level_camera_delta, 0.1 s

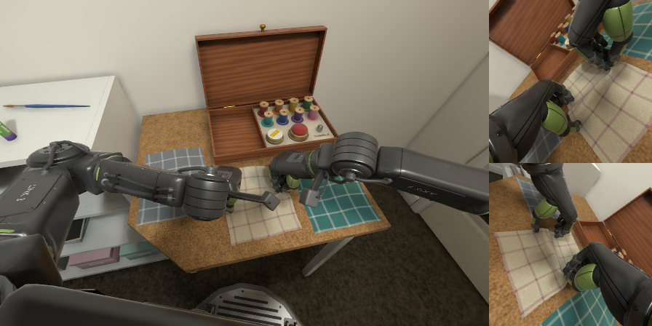R 93 465 286, 0 100 1, -76 0 65, 0, tips 16 43 122, 22 51 125, 3 47 125, -13 47 121, -27 49 109. L -30 486 268, 0 100 1, -14 1 -99, 44, tips 15 -17 125, 21 -76 126, 4 -76 125, -12 -77 122, -27 -79 109. Base. Head 9 52. Camera 514, 0 79 62, 100 0 0

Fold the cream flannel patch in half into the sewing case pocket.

Rt503526487i497481491m502491495r500500500l500501500 L501503501500500500499t500500500i500500500m500500500r500500500l500499500 B500500500
